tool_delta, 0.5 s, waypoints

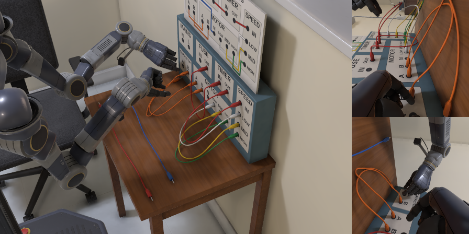R -71 962 1152, 74 59 33, -41 0 91, 11, tips 15 28 125, 16 65 125, 6 44 74, -10 40 66, -21 39 59. L -39 1047 1390, 76 63 18, -39 21 90, 9, tips 15 -30 124, 16 -64 126, 7 -44 74, -10 -40 66, -21 -39 59. Base. Camera 1120, -2 69 73, 100 3 0

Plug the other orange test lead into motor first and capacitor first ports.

R500500500500500500499t500500500i500500499m500500500r500500500l500500500 L507500496497500498502t500501500i499498500m500500499r500500500l500500499 B500500500
